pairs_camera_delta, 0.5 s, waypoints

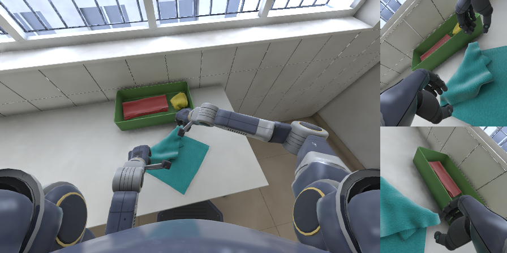R -34 0 699, -3 50 87, -69 -64 34, 32, tips 15 23 124, 21 70 125, 4 70 125, -13 70 122, -28 73 109. L -180 147 615, -1 49 87, 24 85 -48, 32, tips 15 -23 124, 21 -70 125, 4 -70 125, -13 -70 122, -28 -72 109. Base. Head 0 58. Camera 1486, 0 -53 -85

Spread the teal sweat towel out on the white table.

R: position x=+93 y=+50 z=-15 rotation rx=-0.7 ry=-10.2 rz=-18.1 thumb thumb_x=+0 thumb_y=+0 thumb_z=+0 index index_x=+0 index_y=+0 index_z=+0 middle middle_x=+0 middle_y=+0 middle_z=+0 ring ring_x=+0 ring_y=+0 ring_z=+0 little little_x=+0 little_y=+0 little_z=+0 | L: position x=+108 y=+57 z=-22 rotation rx=-0.9 ry=-6.5 rz=-11.3 grip=+1 thumb thumb_x=+0 thumb_y=+0 thumb_z=+0 index index_x=+0 index_y=+0 index_z=+0 middle middle_x=+0 middle_y=+0 middle_z=+0 ring ring_x=+0 ring_y=+0 ring_z=+0 little little_x=+0 little_y=+0 little_z=+0 | base forward=+0 left=+0 turn_left=+0.0
